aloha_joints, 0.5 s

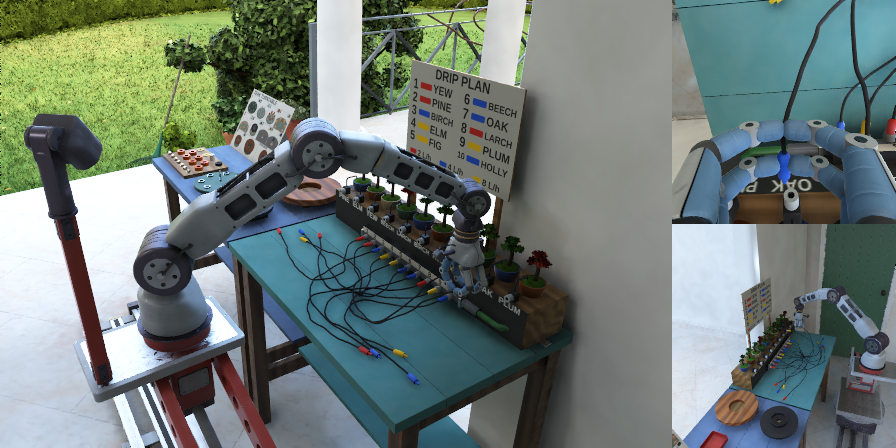R joints 118 48 69 -1 62 -112, -46 -617 132, -2 0 -100, 100 -9 -2, 0, tips 19 -6 131, 18 6 131, -18 10 130, -18 -11 130. Torso joints 408. Base. Camera -831 299 915, 73 -50 -46, -56 -83 0
[2.055, 0.846, 1.198, -0.015, 1.089, -1.961, 0.00, 0.019, -0.006, 0.131, 0.018, 0.006, 0.131, -0.018, 0.010, 0.130, -0.018, -0.011, 0.130, 0.408, 0.000, 0.000, 0.000]

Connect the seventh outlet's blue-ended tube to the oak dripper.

[2.043, 0.900, 1.112, -0.003, 1.126, -1.989, 0.00, 0.019, 0.010, 0.119, 0.018, -0.018, 0.112, -0.018, -0.012, 0.114, -0.018, 0.011, 0.114, 0.408, 0.000, 0.000, 0.000]
